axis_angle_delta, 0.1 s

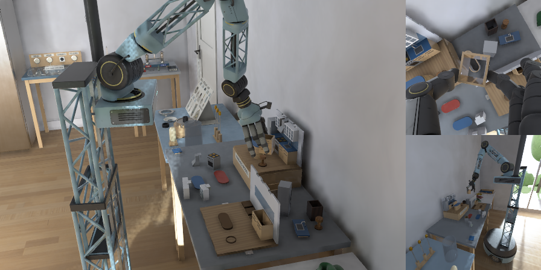R 620 86 344, 45 2 -89, -34 -92 -19, 47, tips 0 -36 176, 30 95 176, 0 34 178, -30 100 175. Base. Camera 301 -1463 1046, 3 92 -40, 100 -5 -3

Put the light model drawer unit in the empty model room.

position: -4.0 -1.0 0.4; rotation: -0.04 0.03 -1.00 10.0; gripper: 3.2; thumb: 0.0 0.9 -0.2; index: 0.0 0.0 0.0; middle: 0.0 -1.6 -0.4; ring: 0.0 0.0 0.0
base: 0.0 0.0 0.0
